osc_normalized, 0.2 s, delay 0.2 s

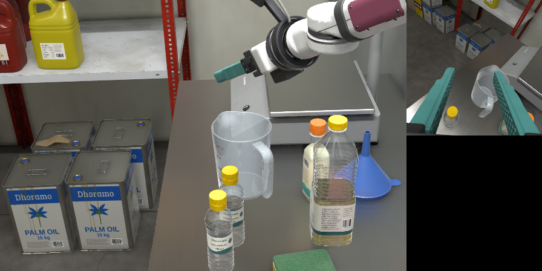R 233 -404 349, 47 -72 -52, -78 -61 14, 54. Camera 236 450 733, 6 -86 -51, -100 -4 -5

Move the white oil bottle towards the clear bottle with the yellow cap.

[-0.194, -0.141, -0.144, 0.101, 0.041, 0.070, -0.35]
